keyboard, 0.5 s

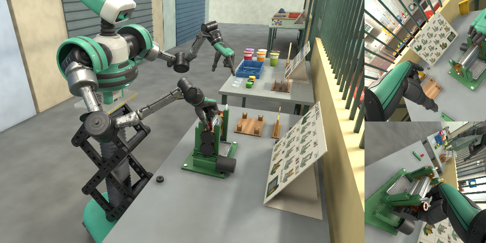R 108 512 1008, 35 93 -12, 35 -1 94, 21, tips 15 22 125, 15 71 125, 7 44 74, -10 40 66, -21 39 60. L 197 371 1292, 0 100 -1, -76 0 65, 72, tips 15 12 123, 15 -106 124, 6 -44 76, -10 -40 70, -21 -39 62. Base. Camera 706, 0 44 90, 100 1 0

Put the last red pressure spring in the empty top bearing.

R> a4 r25 w1 x1 L> d3 f26 w21 i2 e7 l2 x19 thumb 0 -13 1 index 0 14 1 ring 0 0 -2 little 0 0 -1
